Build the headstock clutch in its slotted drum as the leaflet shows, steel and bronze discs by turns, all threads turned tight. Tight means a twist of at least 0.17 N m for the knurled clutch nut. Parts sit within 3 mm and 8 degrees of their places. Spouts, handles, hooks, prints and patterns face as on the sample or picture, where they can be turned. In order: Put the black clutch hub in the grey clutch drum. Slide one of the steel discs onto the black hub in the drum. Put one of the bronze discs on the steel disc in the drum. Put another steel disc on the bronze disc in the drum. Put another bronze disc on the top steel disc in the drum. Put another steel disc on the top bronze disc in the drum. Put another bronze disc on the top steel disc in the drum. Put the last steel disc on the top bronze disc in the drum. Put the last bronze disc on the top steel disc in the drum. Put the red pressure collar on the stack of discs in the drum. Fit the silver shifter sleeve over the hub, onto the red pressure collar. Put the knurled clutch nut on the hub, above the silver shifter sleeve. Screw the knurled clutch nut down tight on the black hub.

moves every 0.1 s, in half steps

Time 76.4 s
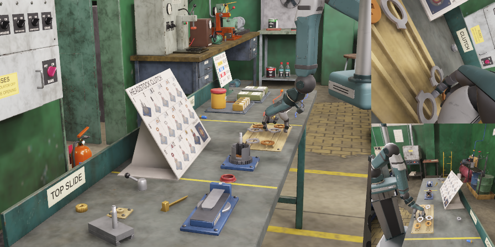C514 R585626725511593535405500531040t516509625i515584626m506544574e614488695

Rt500503500i500495500
Rt500503500i500496500
Rt500503500i500495500
Rt500504500i500495500
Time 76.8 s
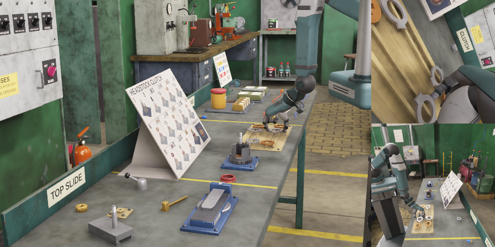C514 R585626725511593535405500531033t515513625i516578626m506544574e614488695

Rt500504500i500495500
Rt500502500i500498500
Rt500503499i500496499m500500498
Rt500505499i500495499m500500497
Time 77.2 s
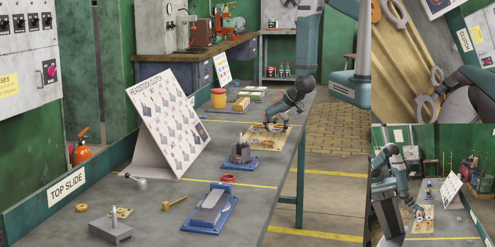C514 R585626725511593535405500531032t515513625i515576626m506544574e614488695

Rm500500497
R499500496496504501500t500504500i500496500m500500497
R498500490491510504500
R499498484485516507500t500503500i500497500
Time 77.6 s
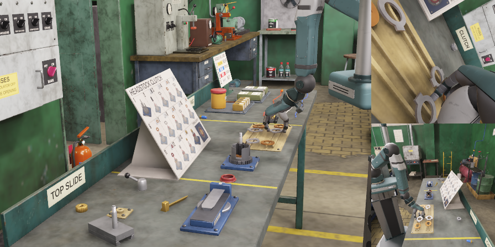C514 R584626724511594531406499535031t515514624i515576626m506544570e614488694

R499498478479522508500
R499500474478526511500
R497500474478528513500m500500501
R497500474478528513500
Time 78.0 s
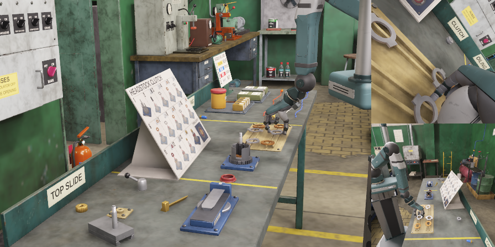C514 R584626718507599514414499552031t515513624i515576626m506544570e613486693

R495500475478528513500t500503500
R493500475480528514500
R493500475481528516500
R495500475481530518500
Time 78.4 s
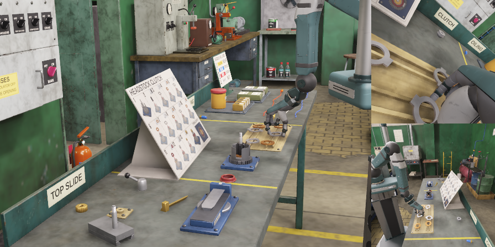C514 R582626712498600498428500569031t515513624i515576626m506544570e612486691

R497502474484530520500
R494502473484528520500
R494502471484526522500
R494498473486524521500
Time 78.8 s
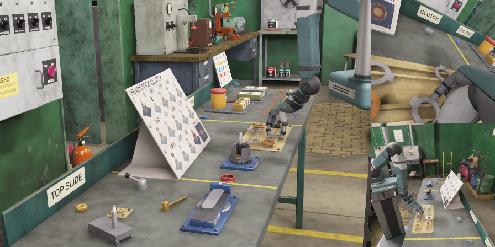C514 R580626705481597488444499583031t515513624i515576626m506544570e610488690

R497490474488520519500
R490476469493508514500
R477456456497492505500
R461448439500480500500
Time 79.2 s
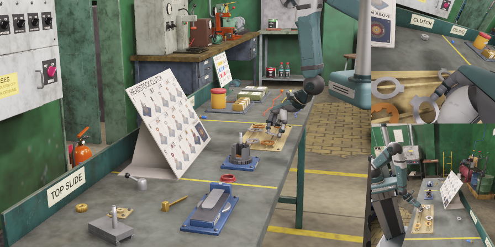C514 R577621698471594483449500586031t515513624i515576626m506544570e609485685

R451452422502470498500
R445456413503466495500
R443458410503466495500
R442458408502466498500
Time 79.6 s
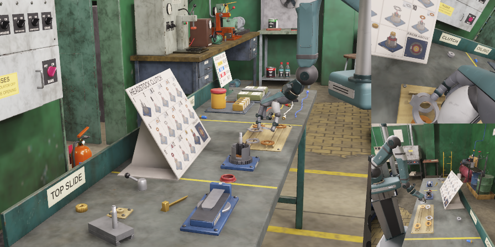C514 R566611681478595479431499572031t515513624i515576626m506544570e609474669

R442458408502468498500
R442460406504468497500
R440464406504468497500
R441470404504470497500
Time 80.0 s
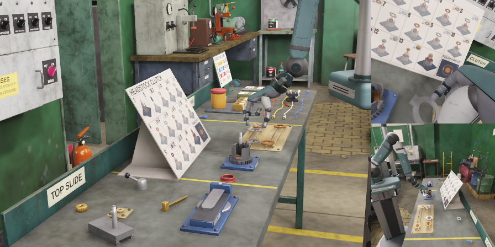C514 R554603661485596477415500553031t515513624i515576626m506544570e611468656

R441480400504470497500
R442494406504472499500
R451514418502476500500
R466532442502484500500
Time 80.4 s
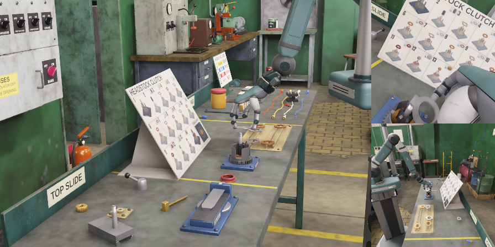C514 R543601642492597477406500534031t515513624i515576626m506544570e608470646

R484544471
R496540491
R502520498
hold
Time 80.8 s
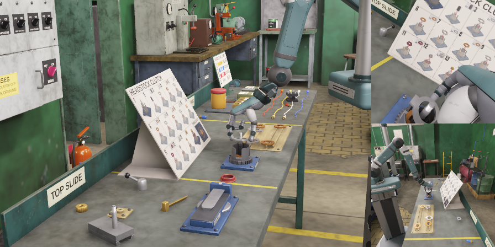C514 R540609639493597477405500531031t515513624i515576626m506544570e602476645

R502500500
R500500500500500500500
R500504500502498500500t499506500i501494499
R498508498506492499500t499508500i501493499m500500498
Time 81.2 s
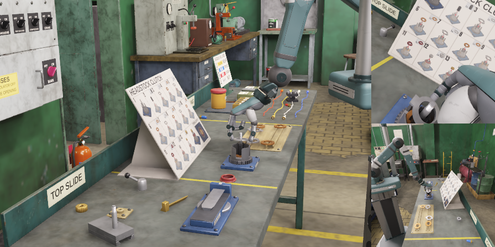C514 R540609639492597477405500531031t515513624i515576626m506544570e602476644

R497514496508490498500t499508499i501492499m500500497
R500520498t500508499m500500497
R500524500502498500500m500500497
R500524500m500500497
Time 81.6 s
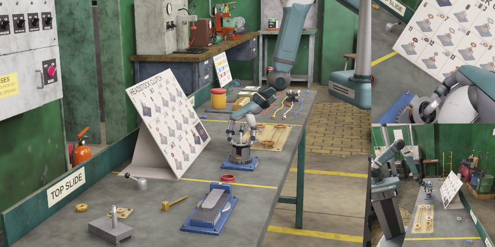C514 R540613638495598481403500526030t514514624i515575626m506544567e599479644

R500526500
R500528500
R500524500
R500512500
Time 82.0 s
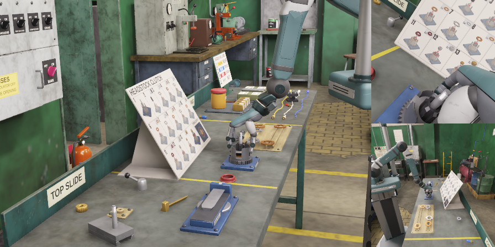C514 R540619638495598481403500526030t514514624i515575626m506544565e596484644

hold
hold
Rt501506499i501494499m500501500
Rt500502500i500498500m500501500
Rt500499500i500501500m500499500
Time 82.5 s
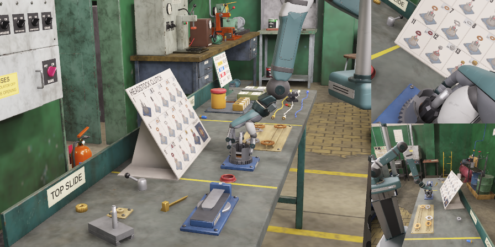C514 R540620638494598481403500526032t515514624i515576626m506545565e596484644

Rt500497500i500503500m500499500
Rt500495500i500505500
Rt500494500i500508500m500500504
Rt500498500i500506500m500500506
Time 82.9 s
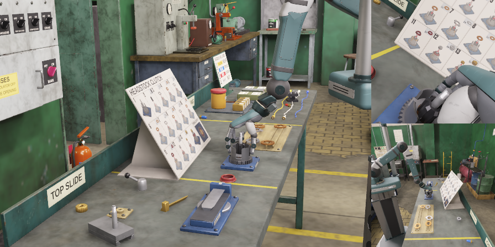C514 R540619638494598481403500526038t514509624i515581626m506543566e596484644

Ri500503500m500500506
R500498500t501501500m500500505
R500476500m500500504
R502450500
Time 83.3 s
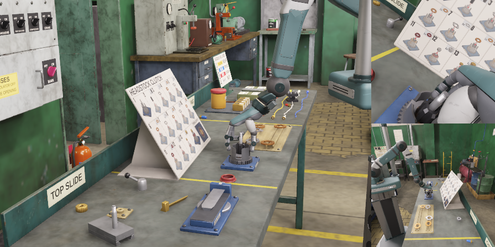C514 R540616638494598481403500526040t515509624i515584626m506543573e597482644

R502440500
R502446500
R500466500
hold
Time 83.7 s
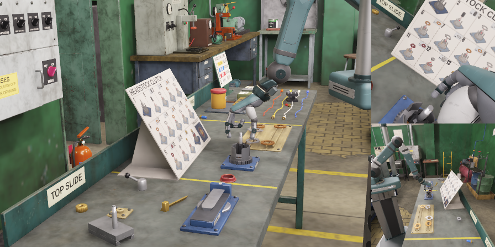C514 R540606638494598481403499526040t515509624i515584626m506543574e604474644

hold
hold
R508504527500506500500t500499500i500501500
R518506558500512500500
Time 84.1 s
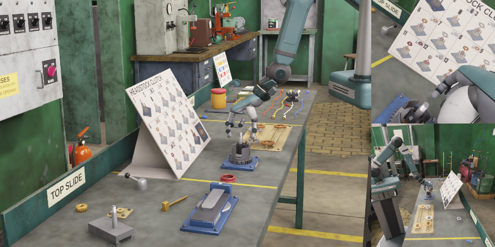C514 R541607642494598481404500529040t515509624i515584626m506543574e604474645

R525508581500518500500
R528510596500522500500
R532512606500524500500
R532512608502526500500
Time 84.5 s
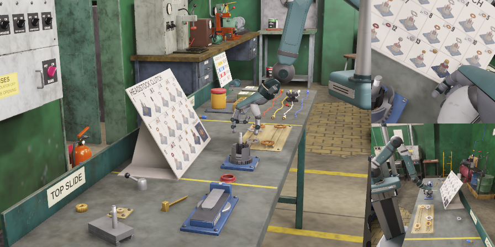C514 R546609660491598482410500543041t515508624i515585626m506543574e605474655

R533512610502526500500
R533510610502526500500
R533510610502526500500
R533510610502526500500
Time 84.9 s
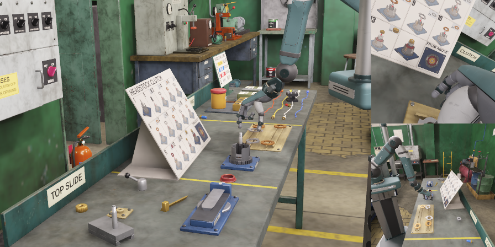C514 R554612686488598485421500561041t515508624i515585626m506543574e607476668

R535510609502526500500
R535510609502524500500
R533510610502524498500
R535512609502524498500
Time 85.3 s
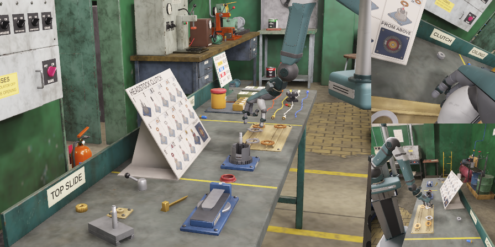C514 R560614709486598487434500575041t515508624i515585626m506543574e611479680

R535512609502524500500
R534512607502522500500
R534514605502520500500
R533514601502520500500
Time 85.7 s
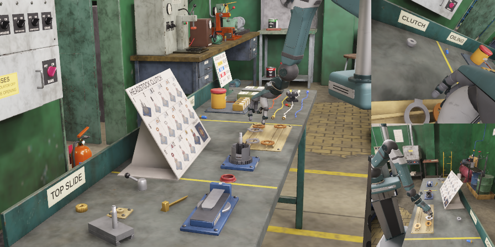C514 R567617731484598490447500585041t515508624i515585626m506543574e615483691

R528512584500516500500
R521510561500510500500
R513506534502506500500
hold
